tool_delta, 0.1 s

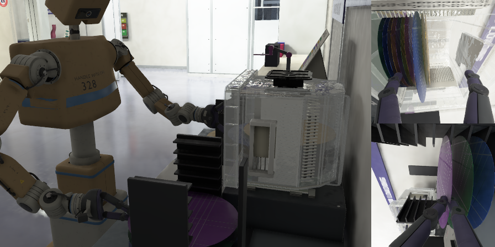R -147 509 914, 99 -1 -11, 1 100 0, 0, tips 0 23 143, 0 35 158. L 179 380 1300, 77 -6 -63, -5 -100 4, 126, tips 0 75 146, 0 -74 147. Base. Camera 1455, -1 29 96, 100 2 0

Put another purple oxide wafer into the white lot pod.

R500503499499500500500t500527477i500466496 L473506484500499500499t500499500i500500500 B500500500
